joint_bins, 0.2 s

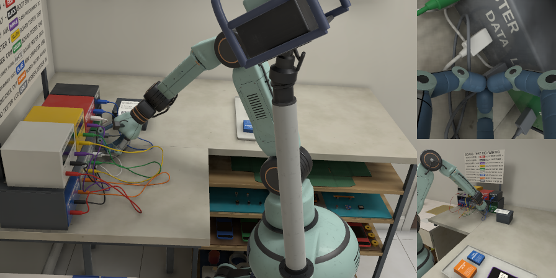R joints 13 11 115 81 30 -41, 550 -6 879, 61 34 -72, 68 -69 25, 4, tips 0 -9 132, 9 5 131, -10 4 132. Torso joints 114. Base. Camera -117 1117 1683, 24 -83 -51, -95 -31 6

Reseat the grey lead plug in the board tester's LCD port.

130 125 132 130 129 125 0 128 128 128 128 128 128 128 128 128 128 128 128 128
